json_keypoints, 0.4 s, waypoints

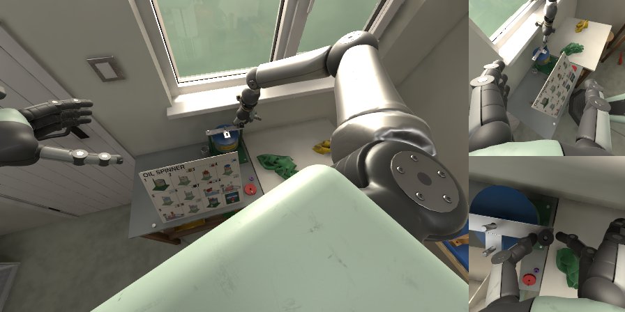R 613 -413 215, 27 -5 -96, -5 -100 4, 29, tips 0 -24 145, 23 100 132, 0 22 146, -23 102 129. L 457 87 585, 23 -78 -59, -97 -15 -18, 126, tips 0 76 145, 23 -74 147, 0 -74 147, -23 -74 147. Base. Camera 115 -39 838, 46 -30 -84, -54 -84 0
{"right": {"points": [580.7, -407.1, 330.7, 614.2, -388.5, 214.3, 611.6, -437.4, 216.1], "thumb": [0.0, -24.2, 145.1], "index": [23.0, 99.7, 131.8], "middle": [0.0, 22.4, 146.3], "ring": [-23.0, 102.1, 129.3]}, "left": {"points": [430.0, 180.1, 655.7, 386.0, 75.7, 572.6, 528.1, 97.4, 598.4], "thumb": [0.0, 75.7, 144.9], "index": [23.0, -74.1, 146.5], "middle": [0.0, -74.1, 146.5], "ring": [-23.0, -74.1, 146.5]}, "base": [0.0, 0.0, 0.000]}

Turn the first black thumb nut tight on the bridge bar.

{"right": {"points": [582.6, -395.7, 328.8, 616.2, -398.8, 212.8, 606.2, -424.0, 213.8], "thumb": [0.0, -12.1, 140.8], "index": [23.0, 99.9, 132.1], "middle": [0.0, 6.2, 140.8], "ring": [-23.0, 98.7, 132.3]}, "left": {"points": [429.9, 180.3, 655.6, 385.9, 75.9, 572.5, 528.0, 97.7, 598.4]}, "base": [0.0, 0.1, 0.000]}
